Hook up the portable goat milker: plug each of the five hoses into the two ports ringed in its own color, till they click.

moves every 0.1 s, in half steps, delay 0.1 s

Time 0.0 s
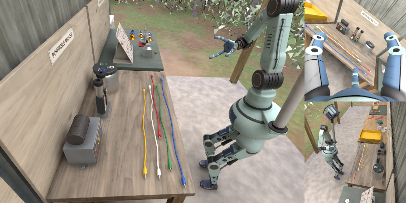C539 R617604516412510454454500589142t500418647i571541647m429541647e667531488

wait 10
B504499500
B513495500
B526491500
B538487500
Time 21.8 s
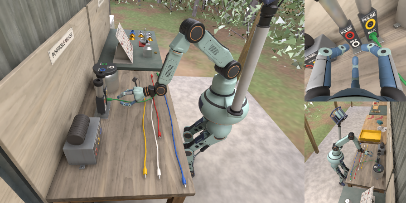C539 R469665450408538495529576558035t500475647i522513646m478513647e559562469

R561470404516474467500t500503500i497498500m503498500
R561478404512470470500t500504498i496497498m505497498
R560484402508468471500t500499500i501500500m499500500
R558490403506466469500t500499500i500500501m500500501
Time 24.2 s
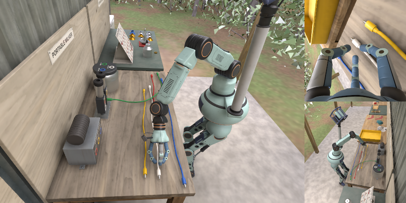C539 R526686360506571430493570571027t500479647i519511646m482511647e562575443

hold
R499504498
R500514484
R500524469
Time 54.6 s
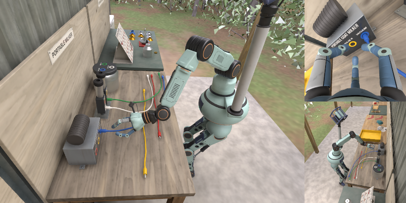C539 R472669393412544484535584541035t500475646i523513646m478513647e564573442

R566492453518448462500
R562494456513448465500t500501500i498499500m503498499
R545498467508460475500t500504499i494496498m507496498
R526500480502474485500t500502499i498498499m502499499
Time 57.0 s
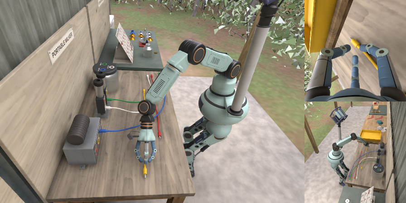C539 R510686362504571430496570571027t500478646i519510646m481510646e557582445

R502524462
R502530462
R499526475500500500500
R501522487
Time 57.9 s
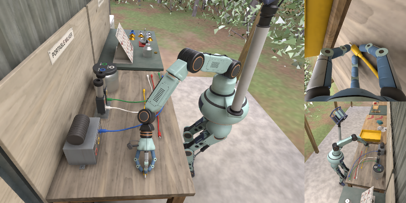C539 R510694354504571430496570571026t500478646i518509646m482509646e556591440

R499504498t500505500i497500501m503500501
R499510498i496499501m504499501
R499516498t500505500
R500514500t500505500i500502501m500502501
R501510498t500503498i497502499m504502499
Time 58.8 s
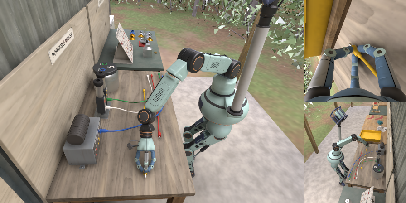C539 R510692354504571430496570571015t500486645i515507646m485507646e556591440

R501474502i489496495m510495495
Rt500503498i488495494m511495494
Rt500504498i488495494m512494494
Rt500505498i487495494m514495493
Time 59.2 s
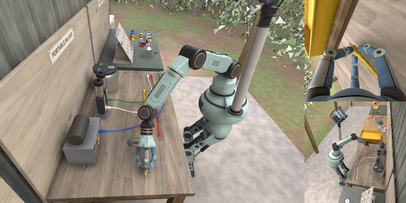C539 R510688354504571430496570571014t500487645i514506645m485506646e557587441

Rt500505498i486495493
R498490501500502500500t500506497i485494492m516494492
R497470503502506501500t500507497i484494491m517493491
R490458509503518503500i482494490m518493490
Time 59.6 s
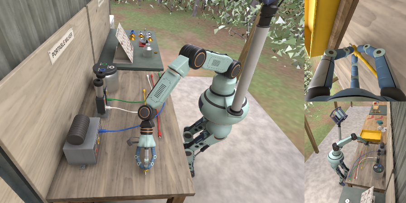C539 R510686354503571430496570571013t500487644i514506645m486506646e557586441

R481458520505532503500t500508496i481493489m519493489
R473468530507542504500
R468476534510544506500
R466484534510546506500i480493489
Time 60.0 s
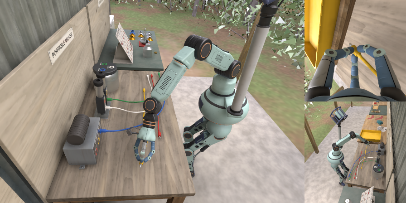C539 R504678359484574434513568573012t500488644i514506645m486506645e562576443

R464488535508546506500t500507497m520492488
R462490535506548507500i480494489
R463494537508548506500t500506497m520493488
R463498537508548508500
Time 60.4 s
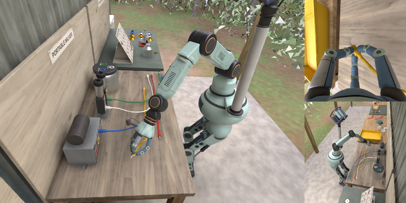C539 R495676367460575448535565567012t500489644i514506645m486506645e565570444

R459500538507552510500
R457504539505552511500
R458508537506550513500m521493488
R458510535506550513500
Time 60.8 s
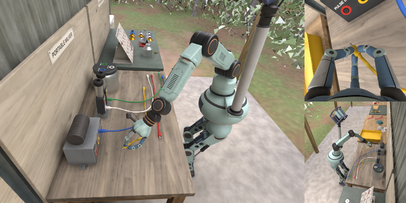C539 R485676376439574470554566553012t500489644i514506645m486506645e567570441

R455512531504552513500i479494489
R451514524500550516500i479495489
R445516517499548517500m521494488
R445516511498538515500
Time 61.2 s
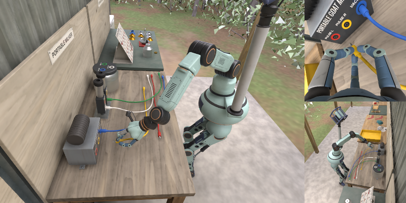C539 R475678383426567497563571532012t500489644i514506645m486506645e566579435

R447516504498522509500t500505498
R461510501499508504500
R479506500
R493502498
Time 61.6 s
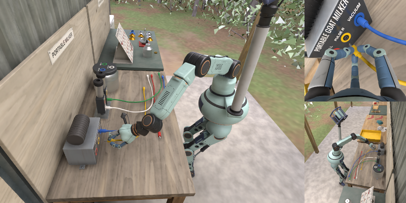C539 R465681384422563507563575521012t500489644i514506645m486506645e562591431

hold
Ri478496488m521494487
hold
Rt500504498m521494488
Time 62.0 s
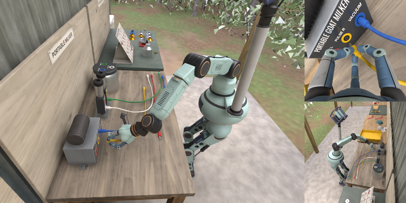C539 R464681384422562507562575522012t500489644i514506645m486507645e562593431

hold
R496498501
R488498501499504498500
R484498500499506498500
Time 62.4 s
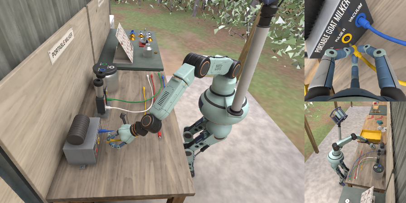C539 R464681384422563507563575521012t500489644i514507645m486507645e562593431

R481498499501506498500
R484498500501504498500t500503499
R485500500499502498500
R485502500
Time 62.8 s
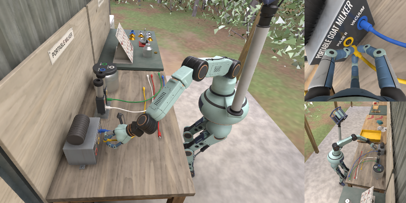C539 R460680384424564510565574519012t500489644i514507645m486507645e561597431

R489504497
R491504498i478496488
R491500498m522494488
R494500500t500503499
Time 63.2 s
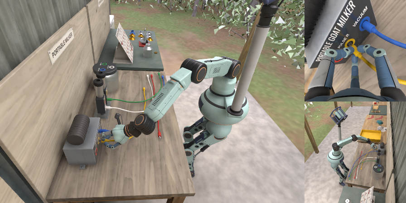C539 R457681384424564510565574519012t500489644i514507645m486507645e560600431

hold
Rt500502499
hold
Ri477496487
R496500499
R492500500
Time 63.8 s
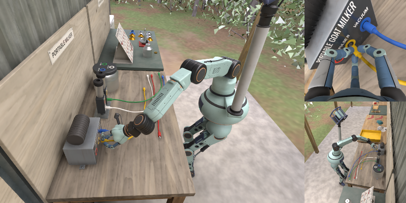C539 R457681384424564510565574519012t500489644i514507645m486507645e559601431

R490500501
R487498499
R487500499t500501500
Rm522494487
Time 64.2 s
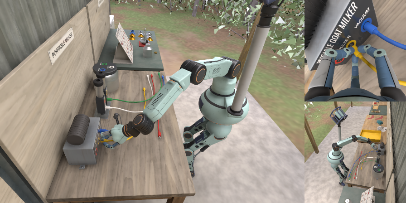C539 R456681383424564510565574519012t500490644i514508645m486508645e559602431

hold
hold
hold
R500500500499496513500i487496494m513496494
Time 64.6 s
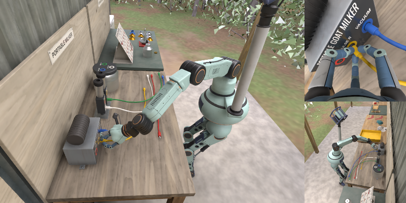C539 R455681383424564510565574519012t500489644i514508645m486508645e559603431

R502500501498494523500t500500499i499500500m501500500
R504502501499492527500t500498500i502501500m498501500
R504502501499492527500t500496500i503502500m497502500
R504502501497492528500t500492502i504503500m496502500
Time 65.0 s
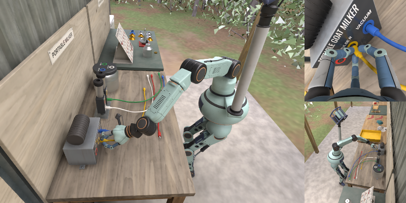C539 R456681384416553507554582521015t500489644i516509646m485509646e560600431

R504504501497492528500t500492502i504503500m495503500
R504506501499492527500t500493502m497502501
R502506501499494527500t500495501i501500500
R504508501497494528500
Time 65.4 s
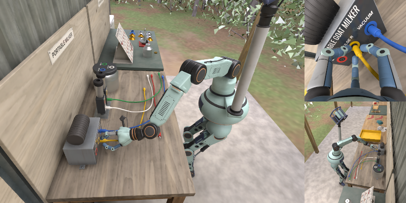C539 R456681384406535501535591522028t500480646i520512646m480511646e560602430

R506512500497492528500
R505512503500494521500
R502508501499496513500
R502502499500498506500
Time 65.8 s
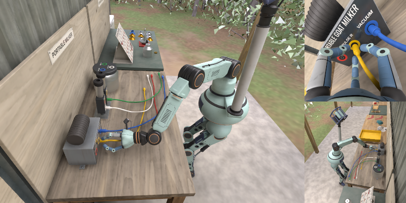C539 R457683384402518496516596522030t500477646i520511646m480512647e559608430

hold
hold
hold
R499504502
R497504503t500504501i497498501m504497500
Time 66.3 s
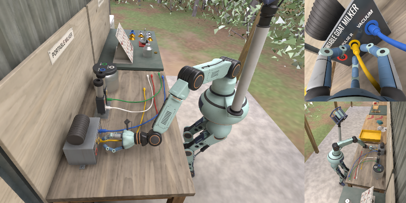C539 R458683384401515495514597522030t500477646i520511646m480512647e559609430

hold
Rt500505500i496498500m505497500
R500502500t500506500i495498500m505497500
Rt500506500i495498500m505498500
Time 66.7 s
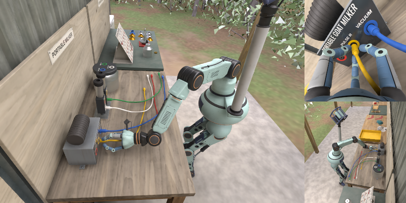C539 R457684384401515495514597522022t500481647i517510647m483509647e558610430

R500500500t500501500i495498500m505497500
Ri499499500m505497500
Rt500504499i497498499m502499499
Rt500517492i482489489m516491489
Rt500527485i471483478m527485478
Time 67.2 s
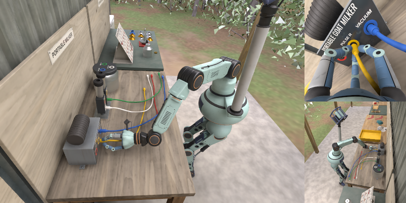C539 R457684384401515495514597522015t500483647i515508648m488507648e558610430

Rt500526484i469482476m529483477
Rm527484478
Rt500528482i467480472m530482474
Rt500530480i464478468m533480470
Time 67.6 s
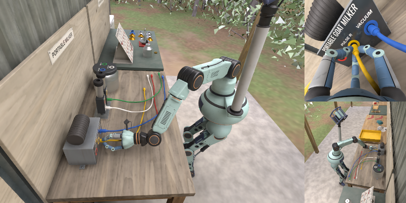C539 R457684384401515495513597522011t500486646i513508647m490506646e558610430

Rt500533477i462476463m536479465
hold
R497498497500506494500
R494494493501512487500
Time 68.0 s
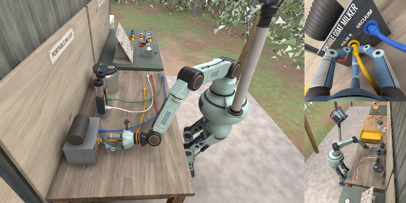C539 R457684384401515496514597522011t500487646i513508647m490506646e558610430

R488496493501510489500
R481498497
R475500499499500498500
R470500498
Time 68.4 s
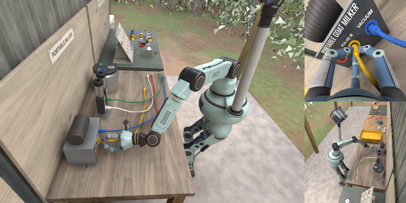C539 R456683383402521501520596522011t500488646i513509646m490507645e559610428

R468500498
R466500499
R472502497
hold
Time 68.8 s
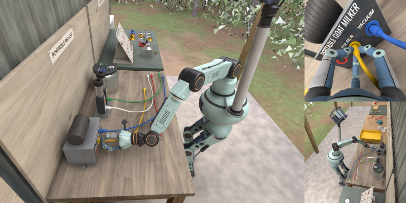C539 R455683383402521501521596521010t500489645i513510646m491508645e559611429

R481502499
R492500500
R492500500
hold
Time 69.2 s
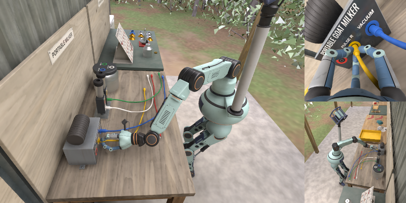C539 R455683383402521501521595521010t500488645i513510646m491507645e559611429

hold
R496500499t500524485i469480475m528482476
R500500500t500509496i488492494m511493494
R502500499t500499500i501500500m500501500
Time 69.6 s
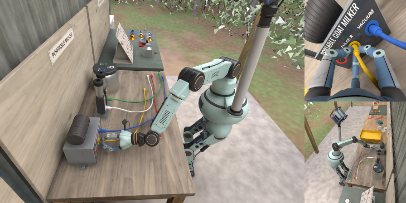C539 R455683383402521501520596521011t500488646i513509647m491507645e559610429

Rt500497500i502502500m498502500
Rt500496499i504502499m497502499
R502496499t500489500i508504499m489505500
R518480497i508503499
